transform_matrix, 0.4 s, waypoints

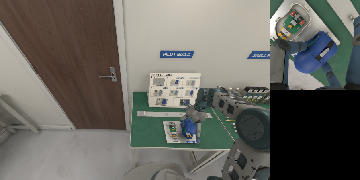R 347 -267 92, 0 0 -100, -14 -99 0, 57, tips 0 -38 158, 112 0 148, 0 38 158, -117 0 144. Base. Camera 24 150 707, 76 -11 -64, -15 -99 0
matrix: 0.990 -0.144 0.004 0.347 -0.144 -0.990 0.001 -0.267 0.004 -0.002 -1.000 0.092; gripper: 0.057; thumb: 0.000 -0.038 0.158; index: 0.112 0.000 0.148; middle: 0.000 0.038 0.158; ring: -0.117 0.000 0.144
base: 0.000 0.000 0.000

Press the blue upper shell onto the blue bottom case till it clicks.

matrix: 0.984 -0.178 0.002 0.346 -0.178 -0.984 0.001 -0.270 0.002 -0.001 -1.000 0.049; gripper: 0.042; thumb: 0.000 -0.034 0.157; middle: 0.000 0.032 0.157; ring: -0.117 0.000 0.145
